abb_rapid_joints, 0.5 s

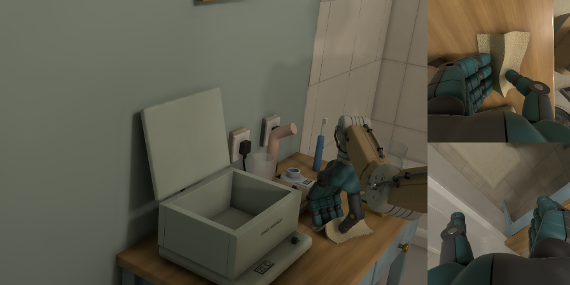R joints 57 16 63 18 -116 -80, 662 -242 891, -1 0 -100, 0 100 0, 156, tips 0 -96 181, 43 93 184, 14 93 184, -14 93 184, -43 93 184. L joints 58 11 45 13 -98 32, 688 213 792, 0 2 -100, -91 -41 -1, 31, tips 0 29 180, 43 -28 183, 14 -28 183, -14 -28 183, -43 -28 183. Torso joints 464. Camera -551 811 1500, 92 -18 -36, -16 -98 7
T_ROB_R: MoveAbsJ [56.6,16.2,62.7,18.5,-116.3,-80.3], vmax, fine, tool0;
T_ROB_R: g_MoveTo 156.4;
T_ROB_R: Set_thumb [0.0,-95.8,180.6];
T_ROB_R: Set_index [42.7,92.9,183.7];
T_ROB_R: Set_middle [14.2,92.9,183.7];
T_ROB_R: Set_ring [-14.2,92.9,183.7];
T_ROB_R: Set_little [-42.7,92.9,183.7];
T_ROB_L: MoveAbsJ [57.8,10.7,44.6,12.6,-98.2,32.2], vmax, fine, tool0;
T_ROB_L: g_MoveTo 31.2;
T_ROB_L: Set_thumb [0.0,28.9,180.3];
T_ROB_L: Set_index [42.7,-28.2,183.2];
T_ROB_L: Set_middle [14.2,-28.2,183.2];
T_ROB_L: Set_ring [-14.2,-28.2,183.2];
T_ROB_L: Set_little [-42.7,-28.2,183.2];
Set_torso [463.5];

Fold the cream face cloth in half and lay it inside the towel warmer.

T_ROB_R: MoveAbsJ [56.7,16.2,62.5,18.4,-116.1,-80.4], vmax, fine, tool0;
T_ROB_L: MoveAbsJ [56.3,10.5,46.9,12.2,-98.2,32.9], vmax, fine, tool0;
T_ROB_L: g_MoveTo 13.2;
T_ROB_L: Set_thumb [0.0,20.7,180.6];
T_ROB_L: Set_index [42.7,-19.2,183.8];
T_ROB_L: Set_middle [14.2,-19.2,183.8];
T_ROB_L: Set_ring [-14.2,-19.2,183.8];
T_ROB_L: Set_little [-42.7,-19.2,183.8];
